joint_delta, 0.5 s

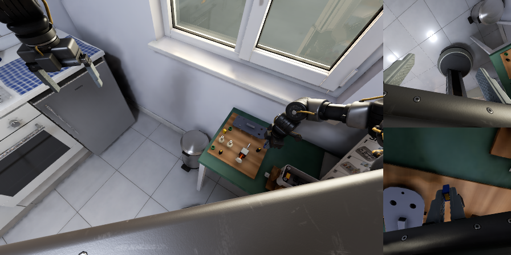R joints 58 59 -97 86 -54 -14 43, 421 -469 55, 0 0 -100, -95 32 0, 11. L joints 127 29 -120 100 -74 30 157, 531 252 481, 0 0 -100, 0 -100 0, 110. Torso joints 896. Base. Camera 120 -13 799, 54 -10 -84, -18 -98 0

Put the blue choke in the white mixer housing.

R595589545665351507555489 L500500500501500500501500 B500500500
